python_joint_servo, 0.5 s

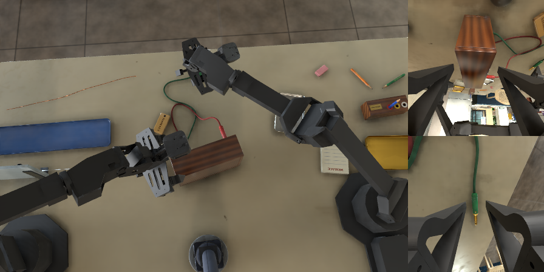R joints 48 56 36 -13 75 126, 514 -32 44, 32 3 -95, 92 24 32, 29. L joints 66 1 110 9 38 -17, 223 47 148, 12 -52 -84, 98 21 1, 66. Camera 23 6 972, 30 -4 -95, -13 -99 0
right.servo_j([0.838, 0.979, 0.622, -0.228, 1.306, 2.195])
right.gripper.move(0.029)
left.servo_j([1.160, 0.021, 1.914, 0.159, 0.657, -0.298])
left.gripper.move(0.066)

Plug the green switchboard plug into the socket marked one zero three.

right.servo_j([0.832, 1.021, 0.637, -0.225, 1.245, 2.206])
right.gripper.move(0.001)
left.servo_j([1.164, 0.078, 1.917, 0.203, 0.523, -0.326])
